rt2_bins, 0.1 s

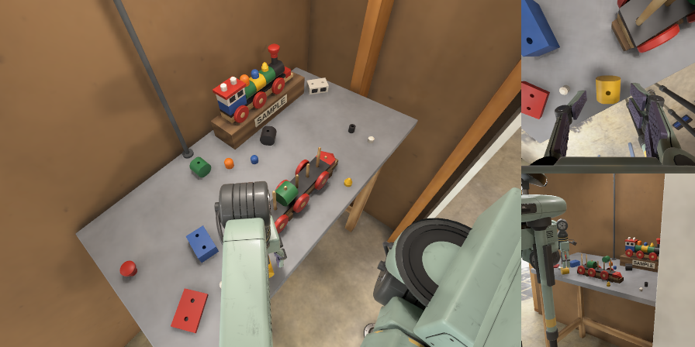R 479 119 70, 0 0 -100, -52 -85 0, 70. Base. Camera 303 227 667, 46 -38 -81, -72 -69 -9

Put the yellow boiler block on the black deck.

0 128 128 120 128 128 128 106 128 128 128
